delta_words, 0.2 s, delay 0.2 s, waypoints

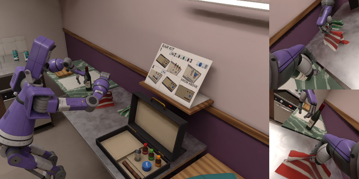R -275 961 1697, 0 100 1, -28 -1 96, 1, tips 15 33 125, 22 46 124, 4 50 125, -12 47 122. L -471 930 1816, 0 100 -1, -98 0 -20, 25, tips 15 -27 125, 21 -67 125, 4 -67 125, -13 -67 122. Base. Camera 1077, 0 48 88, 100 0 0

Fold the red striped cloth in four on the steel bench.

R right 19 up 32 tipaway 2 cw 13 close 1t503524491i497488495m500494497r500500500 L down 1 open 1t500500500m500500500r500501500 B500500500
